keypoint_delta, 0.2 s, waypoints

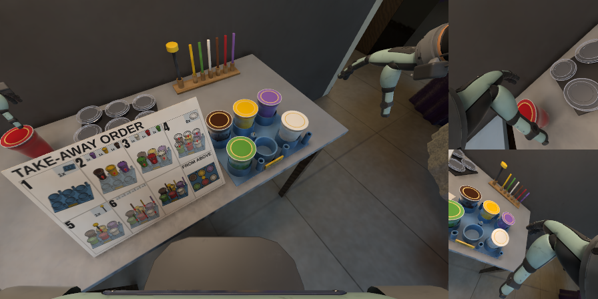R 287 256 311, 0 100 0, -25 0 97, 81, tips 9 -24 96, 19 102 98, 3 101 103. L -595 386 382, 0 100 0, 57 0 -82, 81, tips 13 23 96, 18 -101 97, 4 -101 98. Base. Head 0 52. Camera 583, 0 83 55, 100 0 0

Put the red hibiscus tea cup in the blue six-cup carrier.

R500500499t500500500m500500500 L459522489508500507490499493t501500500i500500500m500500500 B500500500
